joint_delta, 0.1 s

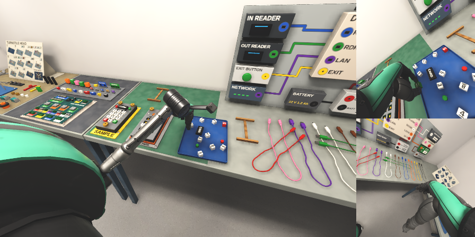R joints 118 106 -67 134 -89 103 -137, 289 -399 362, -1 1 -100, 94 -34 -1, 96, tips 15 -12 123, 21 106 124, 4 106 125, -13 107 122, -28 104 102. L joints 18 31 -12 117 12 -90 40, 506 267 82, 6 -1 -100, -94 -34 -5, 4, tips 15 -34 124, 15 -62 125, 7 -44 68, -9 -40 60, -21 -40 55. Torso joints 321. Base. Camera 97 46 506, 64 43 -64, 54 -84 -3

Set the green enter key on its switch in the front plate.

R500500500500500500500500 L421580612509717612314496t501487496i502513496m500500497r499499497l500500499 B500500500
